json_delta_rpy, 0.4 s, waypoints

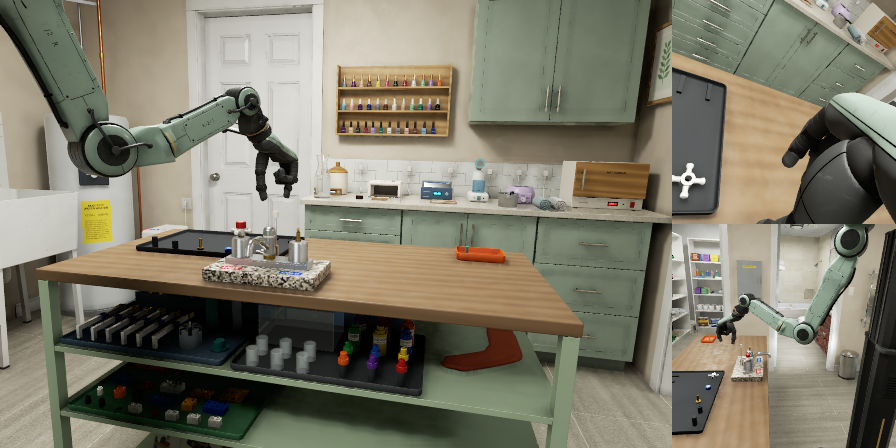R 660 -145 1022, 1 0 -100, 96 -26 1, 40, tips 20 15 148, 19 96 150, 8 53 90, -13 48 80. Base. Camera -340 -804 1143, 89 42 -17, 43 -90 2

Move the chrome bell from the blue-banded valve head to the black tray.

{"arm": {"position": {"x": -58.7, "y": -79.6, "z": 8.3}, "rotation": {"roll": 0.2, "pitch": 0.7, "yaw": 8.5}, "thumb": {"thumb_x": 0.0, "thumb_y": -0.3, "thumb_z": 0.0}, "index": {"index_x": 0.2, "index_y": -0.3, "index_z": 0.0}, "middle": {"middle_x": 0.0, "middle_y": 0.0, "middle_z": 0.1}, "ring": {"ring_x": 0.0, "ring_y": 0.8, "ring_z": -0.3}}}
